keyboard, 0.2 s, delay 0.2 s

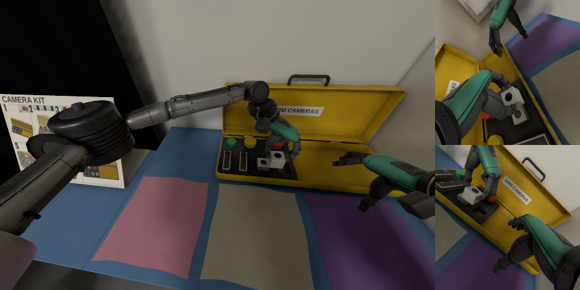R 331 339 204, -2 98 21, -2 -21 98, 96, tips 15 -12 123, 21 106 124, 4 106 125, -13 107 122, -28 104 102. L 179 342 307, -1 100 -1, -99 0 13, 36, tips 15 -20 124, 24 -71 125, 7 -71 125, -10 -43 56, -22 -42 51. Base. Head 8 30. Camera 1207, -2 69 73, 100 3 0

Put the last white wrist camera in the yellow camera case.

L> d12 f7 w3 x14
